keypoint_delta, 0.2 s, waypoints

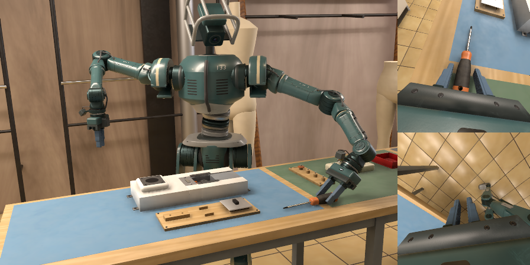R -434 420 1642, 0 100 -1, 24 1 97, 16. L 412 535 1265, -68 70 -21, -30 -1 95, 47. Base. Camera 556, -1 23 97, 100 3 0

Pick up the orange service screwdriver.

R501500499499500500499500500 L499505499502501502500500502 B500500500
